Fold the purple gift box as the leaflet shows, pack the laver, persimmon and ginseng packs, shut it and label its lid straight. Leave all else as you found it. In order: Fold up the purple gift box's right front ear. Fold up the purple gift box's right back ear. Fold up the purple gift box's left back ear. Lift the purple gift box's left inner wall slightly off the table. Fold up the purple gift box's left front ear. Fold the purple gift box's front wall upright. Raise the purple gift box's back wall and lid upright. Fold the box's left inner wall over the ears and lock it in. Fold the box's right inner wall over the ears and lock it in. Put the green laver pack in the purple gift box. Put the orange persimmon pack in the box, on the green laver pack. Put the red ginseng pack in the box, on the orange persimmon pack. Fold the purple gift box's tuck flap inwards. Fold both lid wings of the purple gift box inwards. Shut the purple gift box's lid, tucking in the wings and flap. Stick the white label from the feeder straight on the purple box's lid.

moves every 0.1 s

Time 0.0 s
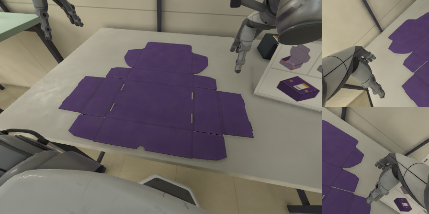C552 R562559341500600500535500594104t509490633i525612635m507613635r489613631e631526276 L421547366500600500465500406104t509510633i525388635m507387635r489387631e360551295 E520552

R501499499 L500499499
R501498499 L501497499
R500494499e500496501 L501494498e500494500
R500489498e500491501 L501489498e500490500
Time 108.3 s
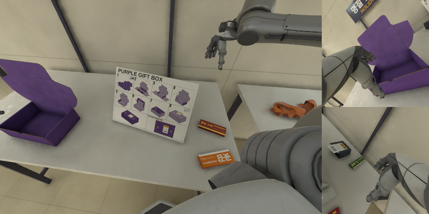C546 R561573388501600500481500598095t510495634i525606636m507606636r489606631e632525302 L336608321499587550503550414104t509511633i525387635m506387636r488387632e356589189 E473546

R472527545502470498500
R472527545503470498500
R473526544503470499500
R473525543503470499500
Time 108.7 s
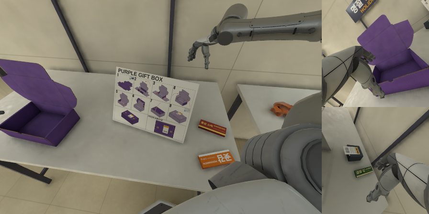C546 R549584407503600503440500580095t510495634i525606636m507606636r489606631e620521318 L337609321499587550503550413104t509511633i525387635m506387636r488387632e357589189 E473546

R473525544503470499500e455497546
R473526545503470499500
R473526544504470499500
R474528540504471499500
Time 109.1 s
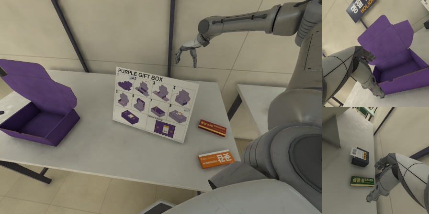C546 R539594424503600506414499552095t510495634i525606636m507606636r489606631e601524338 L337608321499587550503550413104t509511633i525387635m506387636r488387632e357589189 E473546

R478531533503475499500
R484536524502481499500
R491541514502490500500e467532521
R496545507
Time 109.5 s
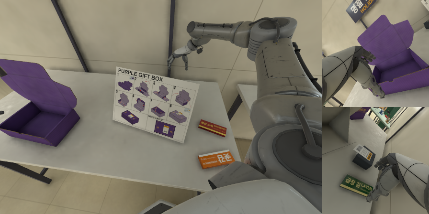C546 R530612437501600510402499520095t510495634i525606636m507606636r489606631e584539351 L337609320499587550503550413104t509511633i525387635m506387636r488387632e357589188 E473546

R499546502
R501545500
R501529499
hold
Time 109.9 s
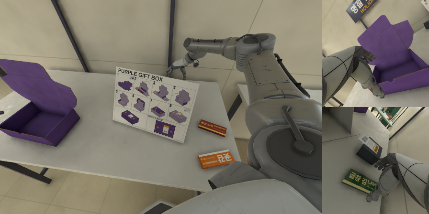C546 R530629438501599510402499520095t510495634i525606636m507606636r489606631e581550353 L337608320499587550503550413104t509511633i525387635m506387636r488387632e357589188 E473546

hold
hold
hold
hold
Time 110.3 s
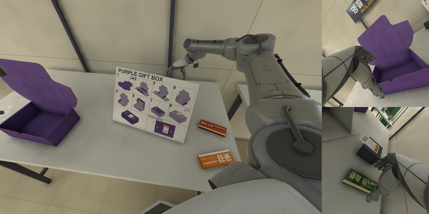C546 R530629438501599511402499520095t510495634i525606636m507606636r489606631e581550353 L337608320499587550503550413104t509511633i525387635m506387636r488387632e357589188 E473546

R500513500t500502500i500497500m500497500r500497500
R500526500t501503500i500496500m500496500r500495500
R500531499t501503500i500496500m500496500r500495500e485520505
R501527499t501503500i500496500m500496500r500495500e486517504
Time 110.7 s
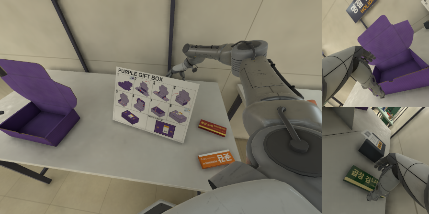C546 R529638439501599510402498520088t510498634i525602636m506602636r489602631e578555354 L337609320499587550503550413104t509511633i525387635m506387636r488387632e357589188 E473546

R501523499t501503500i500496500m500495500r500495500e488519503
R500520498t501503500i500496500m500495500r500495500
R501511498t501503500i500496500m500495500r500495500
Rt501503500i500496500m500495500r500495500
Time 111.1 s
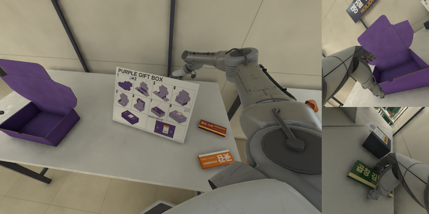C546 R530647438501599511402499520078t511503634i525597636m506596636r489596631e576561354 L337609320499587550503550413104t509511633i525387635m506387636r488387632e357589188 E473546

Rt501503500i500496500m500495500r500495500
R500499499t501503500i500496500m500495500r500495500
R500499499t501503500i500496500m500495500r500495500
Rt501504500i500496500m500495500r500495500
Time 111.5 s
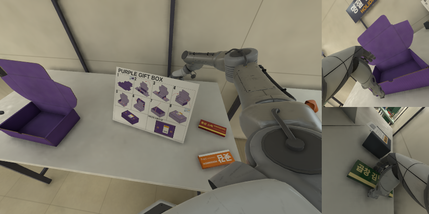C546 R530647439501599511402499520068t511506634i525592636m506590636r489589631e575561355 L337609320499587550503550413104t509511633i525387635m506387636r488387632e357589188 E473546

Rt501504500i500496500m500495500r500495500
Rt501504500i500496500m500494500r500495500
Rt501504500i500495500m500494500r500495500
Rt500500499i500495500m500494500r500499500
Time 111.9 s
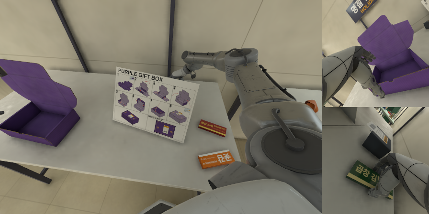C546 R530647439501599511402499520059t512510634i525587636m506583636r489584631e575561355 L337609320499587550503550413104t509511633i525387635m506387636r488387632e357589188 E473546

Ri500495500m500499500r500501500
Ri500494500m500500499
Rt500501501i500494500
Ri500494500
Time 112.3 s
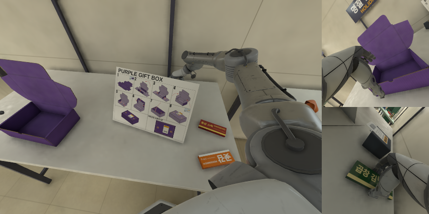C546 R530647439501599511402499520057t512509633i525581636m506582635r489585631e575561355 L337609320499587550503550413104t509511633i525387635m506387636r488387632e357589188 E473546

Rt501507501i500498500m500499500r500499500
Rt501513500i500497499m500498500
R500496499t501517498i499495498m500496499r500498500
R500479499t501516498i499492498
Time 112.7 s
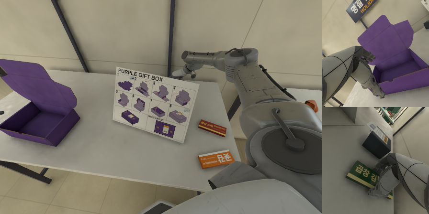C546 R530647439501599511402499520054t512512634i525580636m506582635r489584632e576561355 L337609320499587550503550413104t509511633i525387635m506387636r488387632e357589188 E473546

R501461499t501514499m500495499r500498500
R501451498t500513499r500497499e507470499
R500451497t500513499
R499451495500501500500t500514499
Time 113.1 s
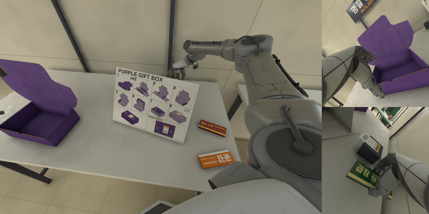C546 R530629439501599511402499520053t512512634i525580635m506582635r489583631e580549353 L337609320499587550503550414104t509511633i525387635m506387636r488387632e357589188 E473546

R498451493500504500500t500514499r500499500
R496448488500514500500t500514499e516457488
R494445482499523500500t500514499e517445482
R493444477499526500500t500514499
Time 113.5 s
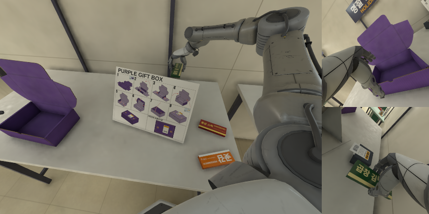C546 R528607434503599510408499538053t512512634i525580635m506582635r489583631e589530347 L337608320499587550503550413104t509511633i525387635m506387636r488387632e357589188 E473546

R492445475500527500500t500514499
R490449471500528500500t500514499
R488453467499528501500t500514499e510466477
R487459462499528500500t500514499e515485482
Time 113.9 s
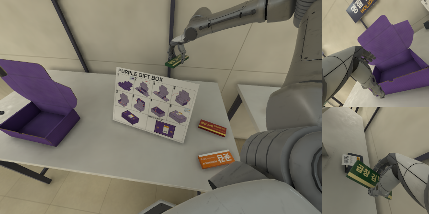C546 R524585422507599508430499571053t512512634i525580635m506582635r489583631e594510336 L337609320499587550503550413104t509511633i525387635m506387636r488387632e357589188 E473546

R486464458500529500500t500514499
R484467455501530500500t500514499
R484471455500528500500t500514499
R489482471500518500500t500514499
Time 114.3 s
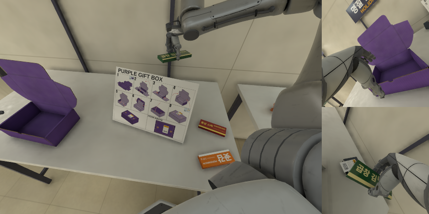C546 R517571404509599505466498594053t512512634i525580635m506582635r489583631e597505331 L337608320499587550503550413104t509511633i525387635m506387636r488387632e356589189 E473546

R496493489t500514499
Rt499514499
Rt499514499
R502499500499500500500t499514499
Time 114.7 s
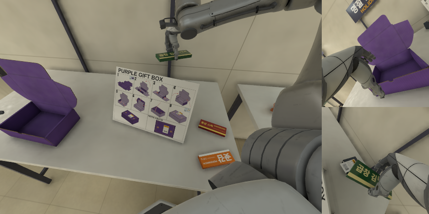C546 R516570401510599505471498596053t512512634i525580635m506582635r489583631e597503331 L337608320499587550503550413104t509511633i525387635m506387636r488387632e357589188 E473546

Rt499514499
Rt499514499 B500502499
Rt499514499 B499508496
Rt499514499 B499516491
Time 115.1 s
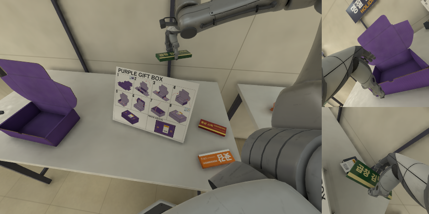C546 R516570401510599504471499596053t512512634i525580635m506582635r489583631e596503330 L337608320499587550503550413104t509511633i525387635m506387636r488387632e356589188 E473546

Rt499514499 B499525487
Rt499514499 B498533483
Rt499514499 B498540478
Rt499514499 B498547474
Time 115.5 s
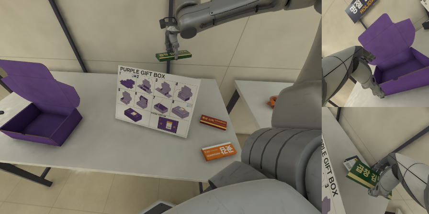C546 R516570401510599504471499596053t512512634i525580635m506582635r489583631e596503331 L336608320499587550503550413104t509511633i525387635m506387636r488387632e356589188 E473546

Rt499514499 B498553471
Rt499514499 B497559468
Rt499514499 B497563466
Rt499514499 B497567464
